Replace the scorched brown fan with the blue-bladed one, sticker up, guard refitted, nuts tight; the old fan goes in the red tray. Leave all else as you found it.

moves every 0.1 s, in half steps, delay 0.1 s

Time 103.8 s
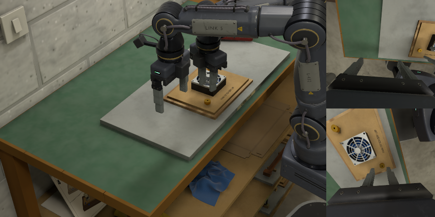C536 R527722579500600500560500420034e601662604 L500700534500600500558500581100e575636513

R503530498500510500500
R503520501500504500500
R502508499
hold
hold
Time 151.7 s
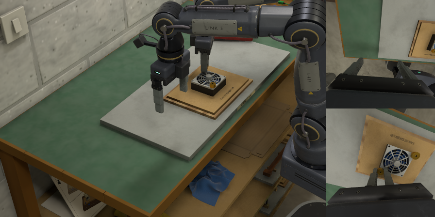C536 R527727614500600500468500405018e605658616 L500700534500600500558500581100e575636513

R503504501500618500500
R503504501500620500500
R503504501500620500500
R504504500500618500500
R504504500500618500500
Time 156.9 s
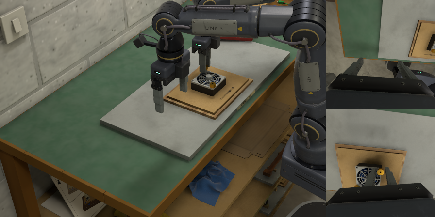C536 R528727614500600500542500591028e604665631 L500700534500600500558500581100e575636513

R503498501500500500500
hold
hold
hold
hold
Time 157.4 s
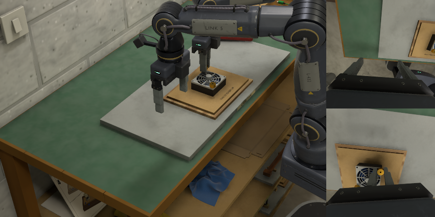C536 R528727614500600500542500591018e604665631 L500700534500600500558500581100e575636513

hold
R503498501500526500500
R503498501500570500500
R503498501500604500500
R503498501500616500500
R503498501500618500500
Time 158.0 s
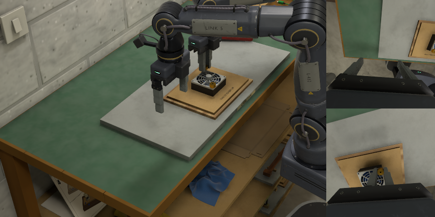C536 R528727614500600500575500566018e605664629 L500700534500600500558500581100e575636513

R503498501500616500500
R504498500500616500500e499494487
R504498500500618500500
R504498500500620500500
R504498500500616500500
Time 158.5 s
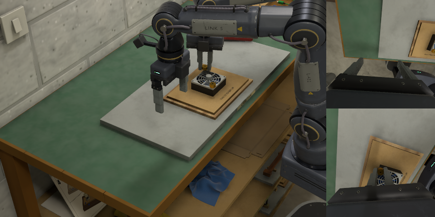C536 R528727614500600500595500467018e605661625 L500700534500600500558500581100e575636513

R504498500500618500500
R504498500500616500500
R504498500499620498500
R504498500499616498500
R504498500500618500500
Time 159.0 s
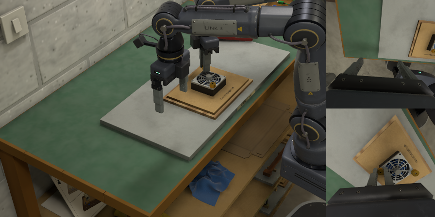C536 R527727614499600500520500402018e606659620 L500700534500600500558500581100e575636513

R504498500500616500500
R504498500500616500500
R504498500500618500500
R504498500500620500500
R503498498500620500500
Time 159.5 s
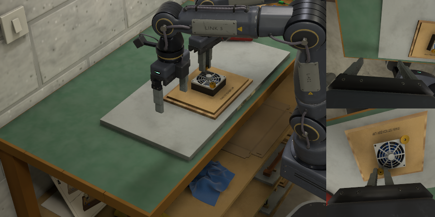C536 R528727614500600500426500433018e606658614 L500700534500600500558500581100e575636513

R503498498500616500500
R503498498498616501500
R503498498498616501500
R504498500500616500500
R504498500500618500500
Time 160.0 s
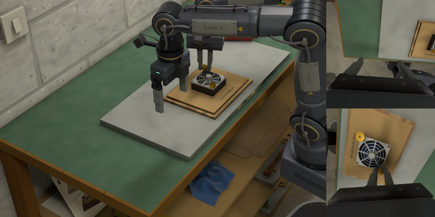C536 R528727614500600500405500532018e605657608 L500700534500600500558500581100e575636513

R504498500500616500500
R503498501500594500500
R503498501500550500500
hold
hold
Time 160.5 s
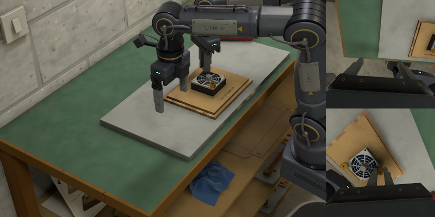C536 R528727614500600500460500592018e605658603 L500700534500600500558500581100e575636513

hold
R503498501500498500510
R503498501500500500507
hold
hold
hold
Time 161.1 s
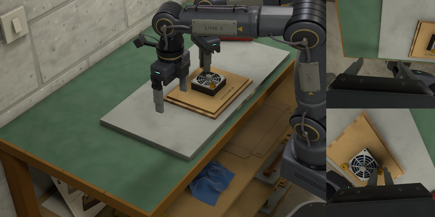C536 R528727614500600500461500592018e605658603 L500700534500600500558500581100e575636513

hold
R503500498500474500500
R503500498500430500500
R503498498500396500500
R503498501500386500500
